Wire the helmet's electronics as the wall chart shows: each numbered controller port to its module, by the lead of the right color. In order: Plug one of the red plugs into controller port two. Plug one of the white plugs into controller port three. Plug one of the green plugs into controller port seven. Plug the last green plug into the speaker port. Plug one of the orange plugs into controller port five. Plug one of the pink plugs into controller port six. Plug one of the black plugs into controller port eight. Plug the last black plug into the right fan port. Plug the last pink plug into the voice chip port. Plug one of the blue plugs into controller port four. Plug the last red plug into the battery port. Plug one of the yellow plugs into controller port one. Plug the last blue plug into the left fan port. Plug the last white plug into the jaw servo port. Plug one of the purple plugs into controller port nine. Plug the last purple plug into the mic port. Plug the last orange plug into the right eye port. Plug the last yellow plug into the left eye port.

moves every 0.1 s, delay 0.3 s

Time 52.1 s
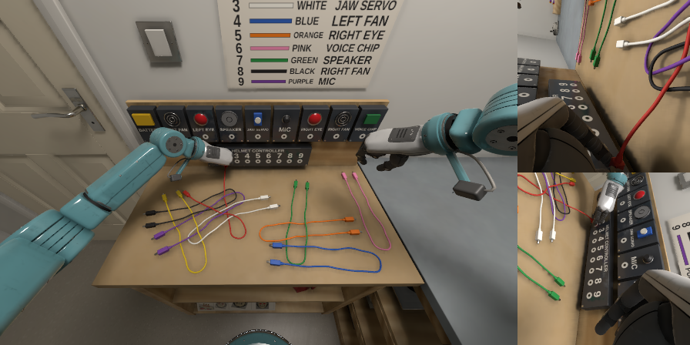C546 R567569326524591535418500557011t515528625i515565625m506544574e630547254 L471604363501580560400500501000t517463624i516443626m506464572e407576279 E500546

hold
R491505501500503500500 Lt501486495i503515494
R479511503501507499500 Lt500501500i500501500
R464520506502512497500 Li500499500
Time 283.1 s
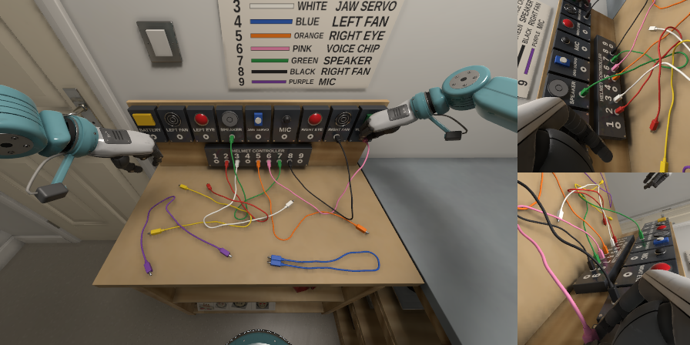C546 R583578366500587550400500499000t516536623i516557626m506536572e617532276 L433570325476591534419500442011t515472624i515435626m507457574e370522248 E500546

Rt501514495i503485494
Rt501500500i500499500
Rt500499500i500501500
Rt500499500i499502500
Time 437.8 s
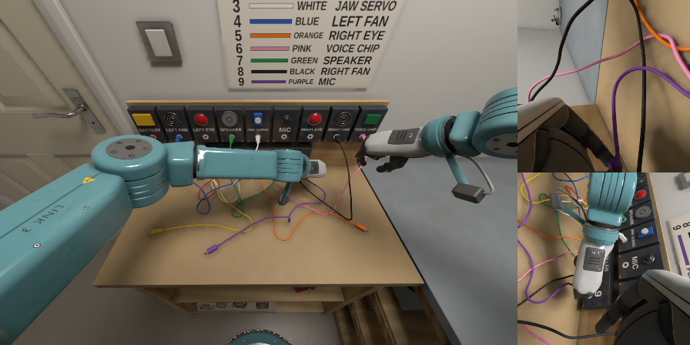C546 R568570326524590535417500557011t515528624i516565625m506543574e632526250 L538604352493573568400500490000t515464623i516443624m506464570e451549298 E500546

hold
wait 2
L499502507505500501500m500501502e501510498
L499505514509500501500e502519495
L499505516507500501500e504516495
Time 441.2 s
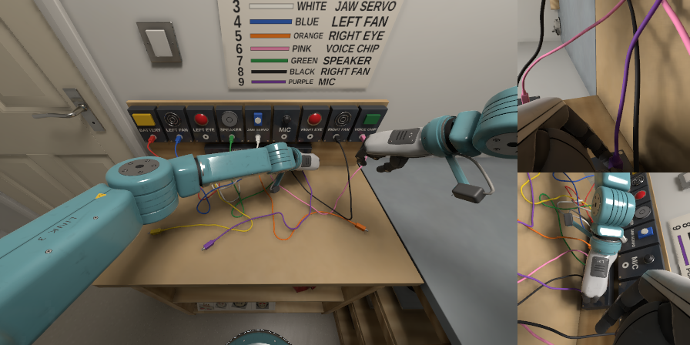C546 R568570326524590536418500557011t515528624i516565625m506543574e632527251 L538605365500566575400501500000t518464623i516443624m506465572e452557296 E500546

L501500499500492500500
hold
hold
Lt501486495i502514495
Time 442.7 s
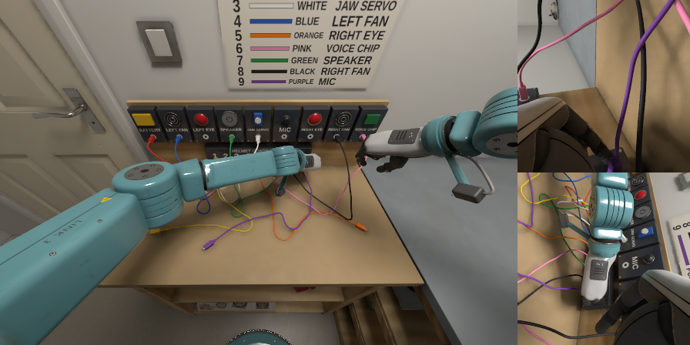C546 R568570326524590535418500557011t515528624i516565625m506543574e632527250 L537605364493566575400500491003t516469624i516438624m506464572e454559295 E500546

L500499499m500495501
L500491493t500501500i500499500
L500482486500498500500
L498473471499490500500m500499500
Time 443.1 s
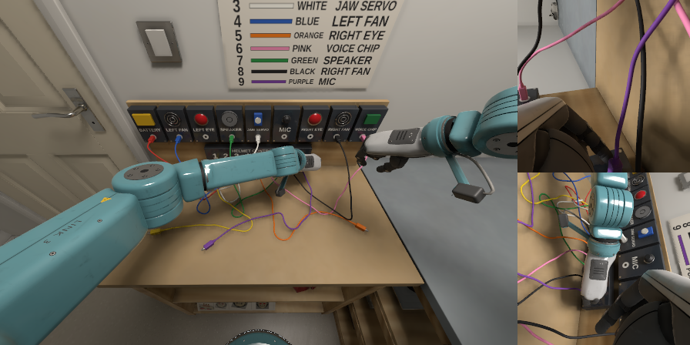C546 R568570326524590535418500557011t515528624i516565625m506543574e632527250 L538605364493566575400500491008t515471624i515435625m506460575e453559295 E500546

L494468457498480500500m500499500
L488470451497469499500e510497499
L481477450496462499500e522489499
L471485454496458498500e522490499
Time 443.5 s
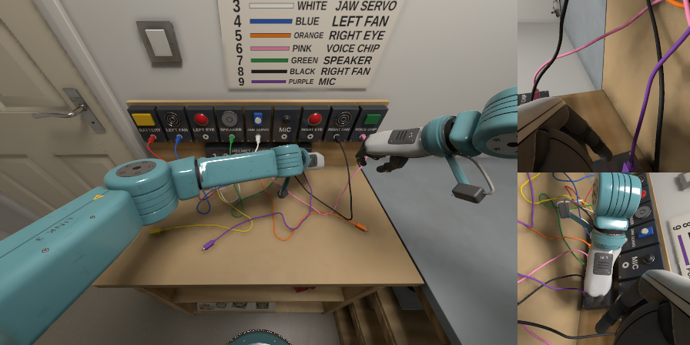C546 R568570326524590535417500556011t515528624i516565625m506543574e632527250 L537596354486567573402500481010t515471624i516434625m506457574e450558296 E500546

L461490460497458498500e516489500
L459495468497463498500e508490501
L461497475498469499500e501488502
L461500478498472499500e498462507
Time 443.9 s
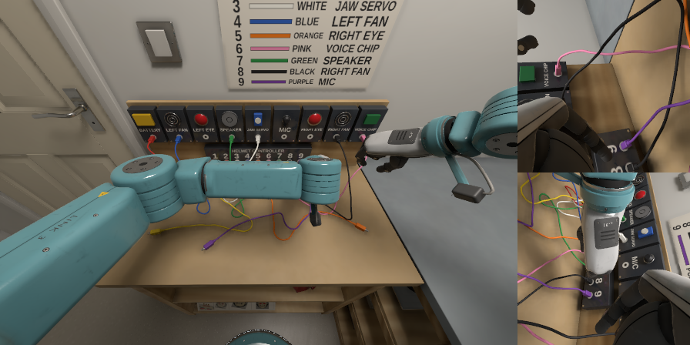C546 R568570326524590535418500557011t515528624i516565625m506543574e632527250 L525587334454571552426501433011t515471624i516434625m506457574e457554296 E500546

L454500476498468498500e497433508
L445499474498462497500e495429503
L441498472499460497500e490444499
L442501471499459496500e485462498
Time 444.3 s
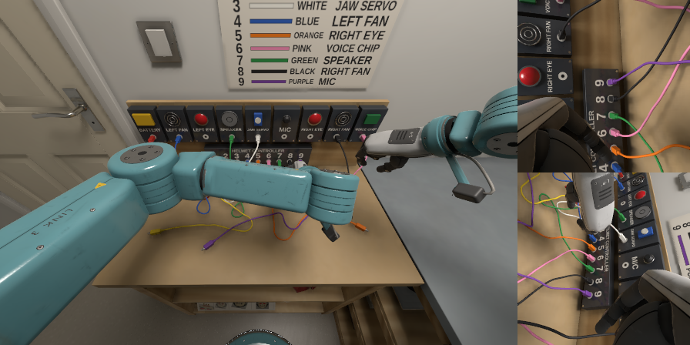C546 R568570326524590535417500557011t515528624i516565625m506543574e632527250 L508587322438574526462501407011t515471624i516434625m506457574e456538298 E500546

L444508472499458496500e480476499
L448517473500459496500e479482499
L458530476500462497500e488494500
L470538482501469498500e491511503
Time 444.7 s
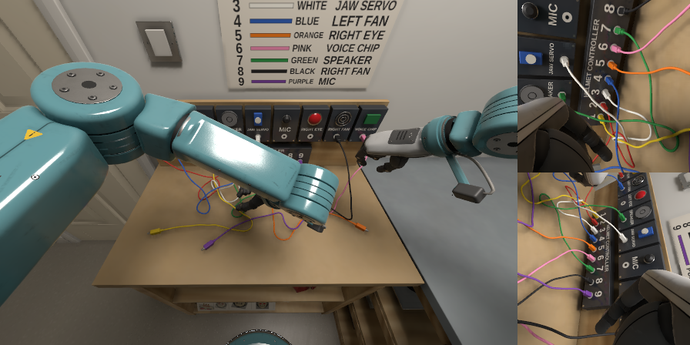C546 R568570326524590536417500556011t515528624i516565625m506543574e632526250 L483588308439578489518501402011t515471624i516434625m506457574e449521298 E500546

L485533490500481499500e496518504
L494522496
L499511499500498500500
hold
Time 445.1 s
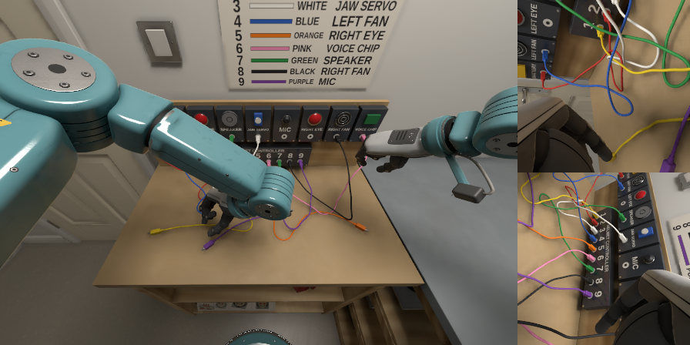C546 R568570326524590535417500557011t515528624i516565625m506543574e632527250 L468600298454581464562500422011t515471624i516434625m506457574e445523298 E500546

hold
L500502500
L500512500499499500500
L500523500499497501500
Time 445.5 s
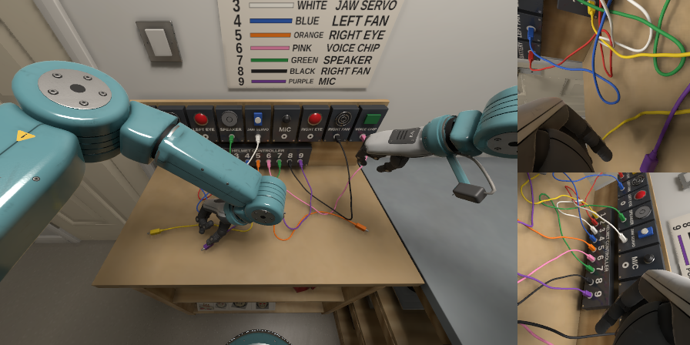C546 R568570326524590536417500557011t515528624i516565625m506543574e632526250 L467604297455581462565500424011t515471624i516434625m506457574e445524299 E500546

L500523500
L500518499
L499512499
L500509500
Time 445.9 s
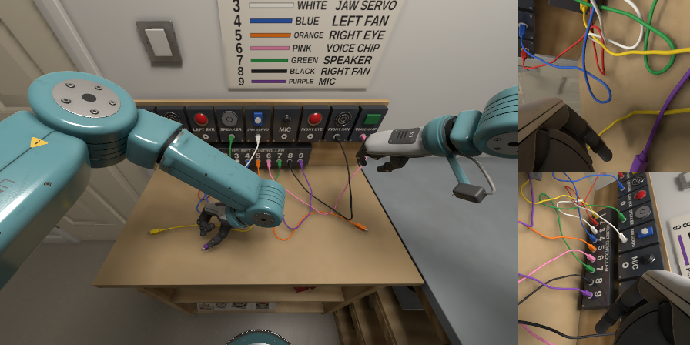C546 R568570326524590535418500557011t515528624i516565625m506543574e632526250 L468611297456580460567500426011t515471624i516434625m506457574e447530299 E500546

hold
hold
hold
L500501500t501493499i501508498m500500499
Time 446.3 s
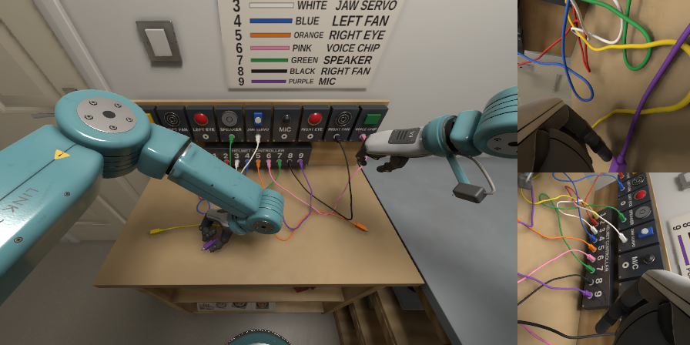C546 R568570326524590535417500557011t515528624i516565625m506543574e632526250 L467616297456580460567500426011t515471624i515434625m506457574e448533299 E500546

L500502500t501483496i502517495m500500497
Lt502478493i503522492m500500497
Lt502479492i503520492m500500497
Lt503479491i504520491m500500497
Lt503478491i504521491m500500497
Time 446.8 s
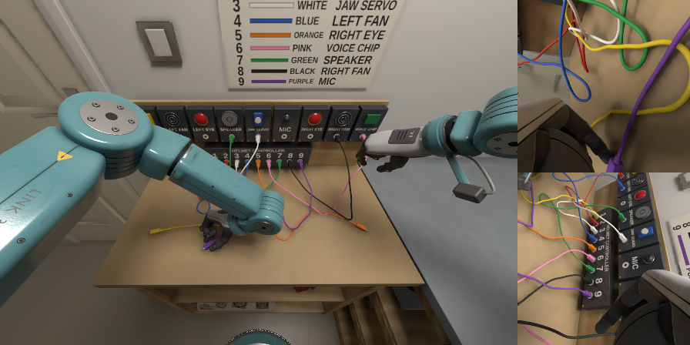C546 R568570326524590535417500557011t515528624i516565625m506543574e632526250 L467616297456580460567500426000t515464623i516442623m506457572e448533299 E500546

Lm500500497
Lm500500497
hold
Li504521490m500500497
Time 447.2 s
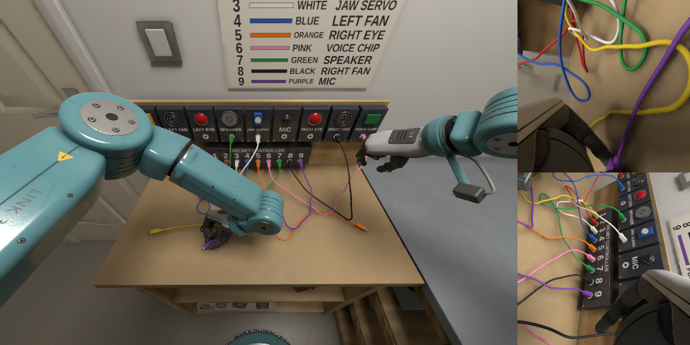C546 R568570326524590535417500557011t515528624i516565625m506543574e632526250 L467616297456580460567500426000t515463623i516443624m506457567e448533299 E500546

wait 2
Lm499503502
hold
Lm499503503
Lm500503503
Lm500503503
Lm500503503
hold
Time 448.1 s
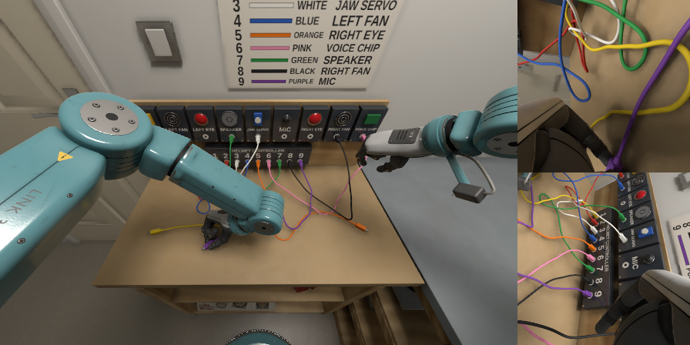C546 R568570326524590535417500557011t515528624i516565625m506543574e632526250 L467616297456580460567500426000t515463623i516443624m506462569e448533299 E500546

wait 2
L501492500500501500500
L503480501500504500500
L509464503499511500500
L515453505499520500500
L523453507500530500500e504472495
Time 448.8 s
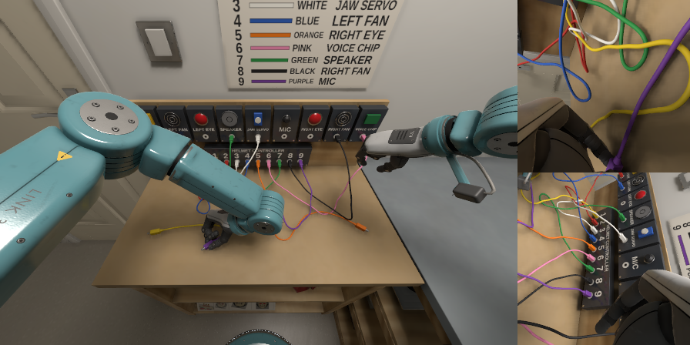C546 R568570326524590535417500557011t515528624i516565625m506543574e632526250 L468613297455580461566500425000t515463623i516443624m506464571e448530299 E500546

L529457509500536500500e504479495
L531461511500539501500
L531463512500540501500
L531467512500540500500
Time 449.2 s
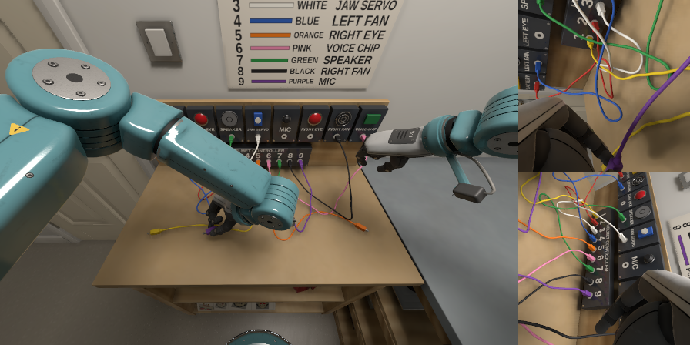C546 R568570326524590535418500557011t515528624i516565625m506543574e632527250 L477593301443580482530500405000t515463623i516443624m506464571e449519297 E500546

L530471514500540499500
L530479517500540500500
L531486521500540500500
L532492524500540500500
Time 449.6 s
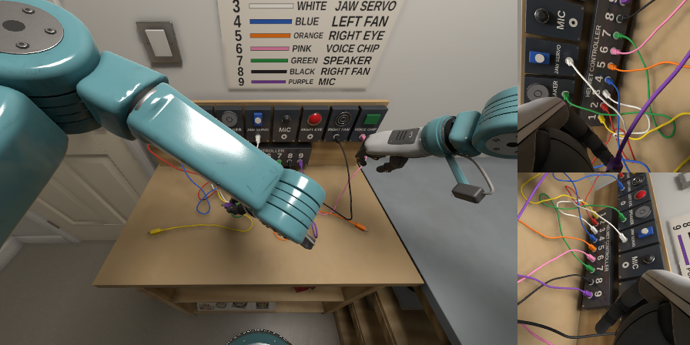C546 R568570326524590535417500557011t515528624i516565625m506543574e632527251 L488580307441580513478500402000t515463623i516443624m506464571e447507294 E500546

L532495527500539499500
L532498530499539499500
L531501534499539499500
L527506542500534499500e485514504
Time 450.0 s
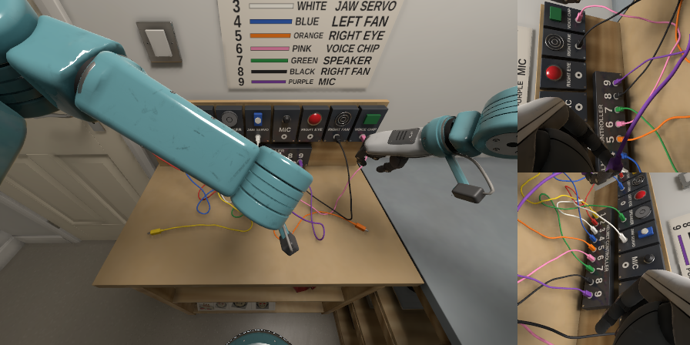C546 R568570326524590535417500556011t515528624i516565625m506543574e632527250 L503574318458579544427499431000t515463623i516443624m506464571e438506294 E500546

L522511548500527499500e497512504
L517512549500519499500
L511511547500512499500
L505506536500506499500
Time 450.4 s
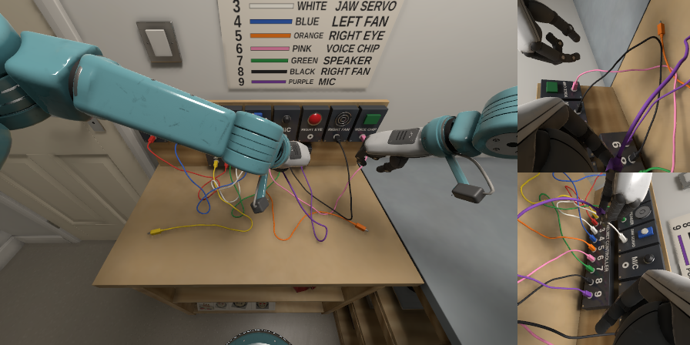C546 R568570326524590536418500557011t515528624i516565625m506543574e632527250 L516575334485580559403499477000t515463623i516443624m506464571e432511295 E500546

L501503523
L499501512500500499500
hold
hold
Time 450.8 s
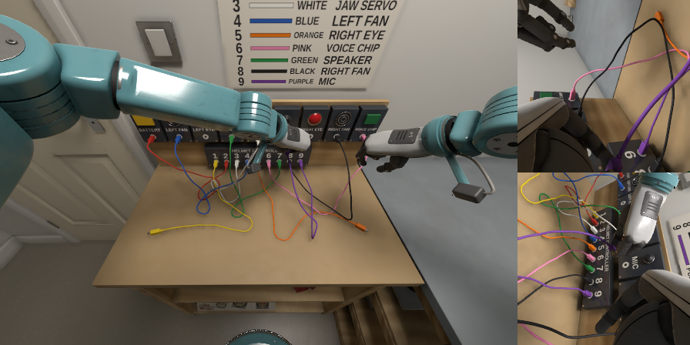C546 R568570326524590535418500557011t515528624i516565625m506543574e632526250 L521578351495579560400499493000t515463623i516443624m506464571e436514296 E500546

hold
hold
hold
L500501509499498500500m500501501
L499502517498497500500
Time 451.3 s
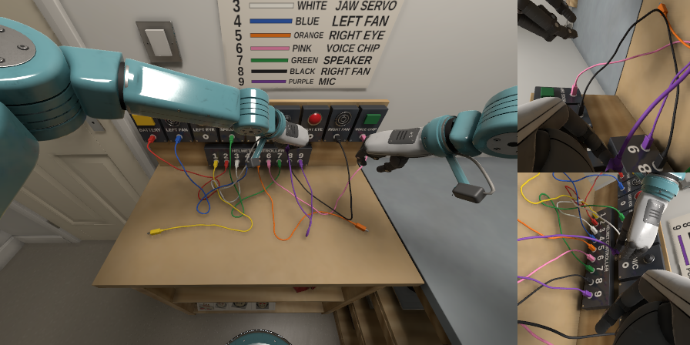C546 R568570326524590535417500557011t515528624i516565625m506543574e632526250 L521578353495580560400500493000t515463623i516443624m506464571e436514297 E500546

L500502518498498500500e508502500
L500501515e508503501
L500500512e505502500
L499500509
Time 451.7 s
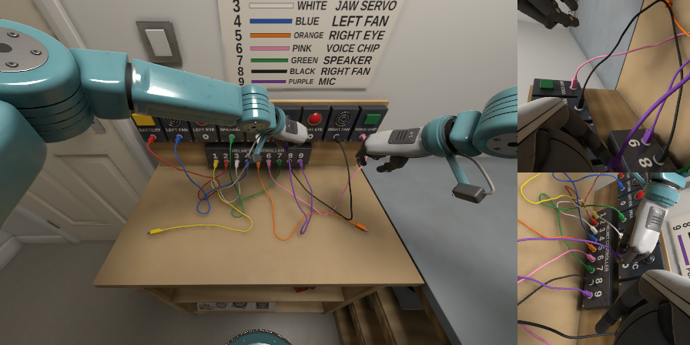C546 R568570326524590535418500557011t515528624i516565625m506543574e632526250 L521579358494581558401500490000t515463623i516443624m506464572e439515297 E500546

L499500507
L500500506
L499500504
hold
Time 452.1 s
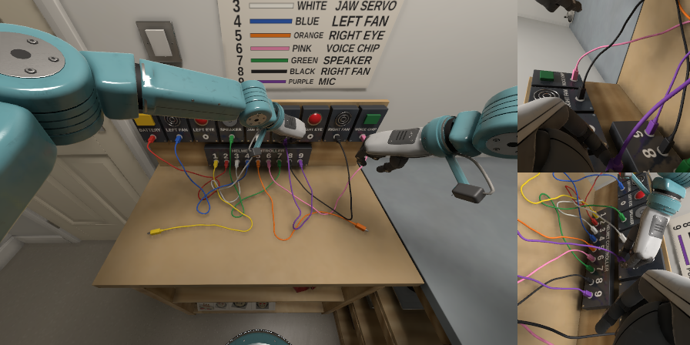C546 R568570326524590535417500557011t515528624i516565625m506543574e632526250 L520579362494581558401500490000t514463623i516443624m506464572e441517297 E500546

hold
hold
L498500505500503500500
L497500508500507500500
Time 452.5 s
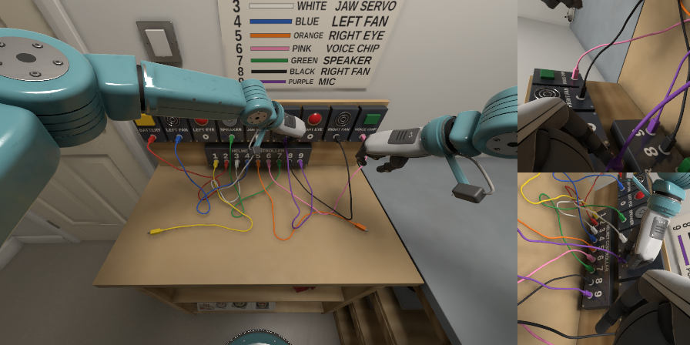C546 R568570326524590536417500557011t515528624i516565625m506543574e632527251 L520579363494581558401500490000t515463623i517443624m506464572e441517298 E500546

L496501509500507500500
L496502510500506500500
L496501509
L496501508501501500500
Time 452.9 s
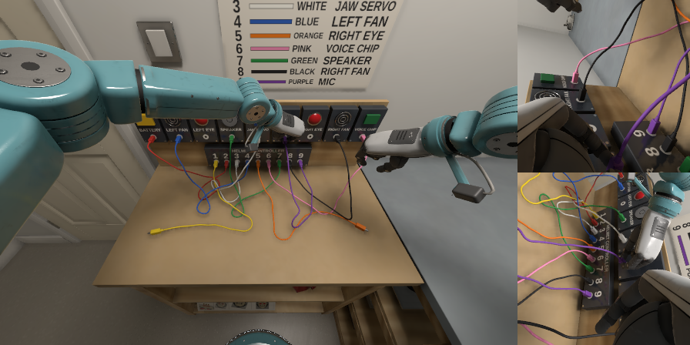C546 R568570326524590536417500557011t515528624i516565625m506543574e632527251 L520579364499581558400500499000t516464623i517443623m506464572e439521299 E500546

hold
L497502508
hold
hold
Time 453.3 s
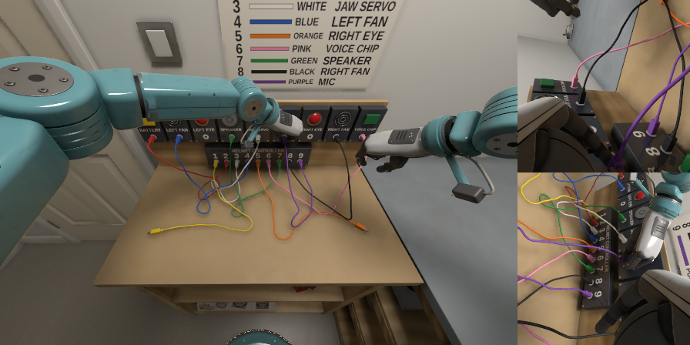C546 R568570326524590536418500557011t515528624i516565625m506543574e632527251 L520578364501581558400500501000t517464623i517443623m506464572e438523299 E500546

hold
hold
hold
L499502501500494500500
